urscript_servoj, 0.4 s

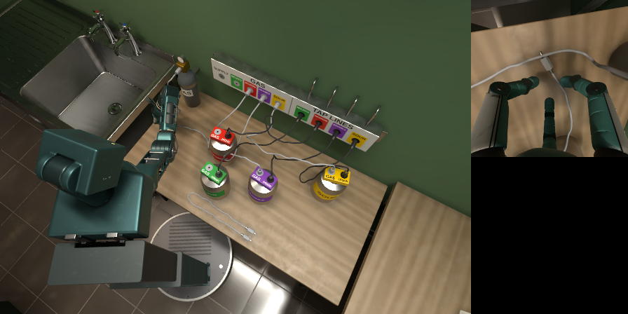R joints 4 41 64 39 -111 78, 592 23 74, 11 -2 -99, 30 -95 5, 42, tips 0 -29 152, 25 15 153, -25 15 153. Torso joints 637. Base. Camera -163 -321 1293, 41 1 -91, -3 -100 -2
servoj([0.0762, 0.7090, 1.1160, 0.6735, -1.9326, 1.3619])
rq_move(183)
set_thumb([0.000, -0.029, 0.152])
set_index([0.025, 0.015, 0.153])
set_middle([-0.025, 0.015, 0.153])
set_torso([0.637])
set_base([0.000, 0.000, 0.0000])

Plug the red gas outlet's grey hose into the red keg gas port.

servoj([0.0612, 0.7242, 0.9632, 0.6493, -1.8045, 1.3000])
set_middle([-0.026, 0.014, 0.153])
set_base([0.000, 0.000, 0.0001])
